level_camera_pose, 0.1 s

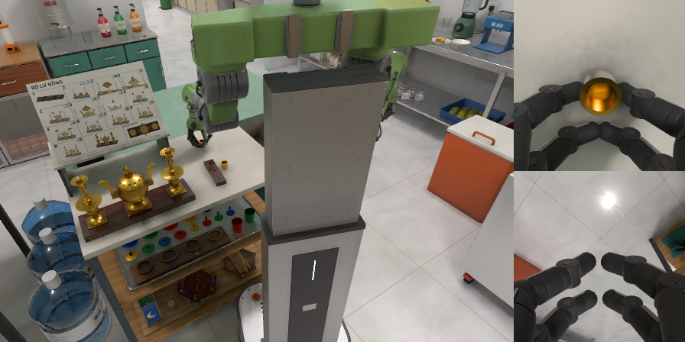R 493 696 1267, 5 97 24, -97 0 23, 3, tips 19 -10 146, 18 10 146, -18 10 147, -18 -10 147. L -289 871 1352, 0 100 0, 97 0 -24, 23, tips 19 20 146, 18 -19 146, -18 -6 142, -18 6 142. Base. Camera 901, -2 61 79, 100 3 0
R623674567505597524403500523003t500500500i500500500m500500500r500500500 L428718588500600500597500476023t500500500i500500500m500500500r500500500 B500500500

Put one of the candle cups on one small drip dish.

R623674567506597524403500523004 L428715588500600500598500480008t500486494i500520492m500506497r500494497
